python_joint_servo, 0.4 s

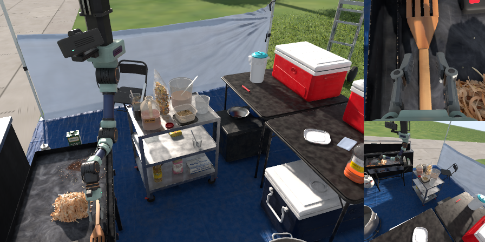R joints -14 25 76 13 -60 162, 607 199 872, 58 34 -74, 51 -86 0, 38. Torso joints 289. Base. Camera 1292 877 1978, -79 -26 -55, -30 95 -3
arm.servo_j([-0.248, 0.434, 1.321, 0.220, -1.049, 2.819])
arm.gripper.move(0.038)
torso.move(0.289)
base.move(0.000, 0.000, 0.000)

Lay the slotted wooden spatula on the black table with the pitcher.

arm.servo_j([-0.248, 0.433, 1.301, 0.223, -1.027, 2.814])
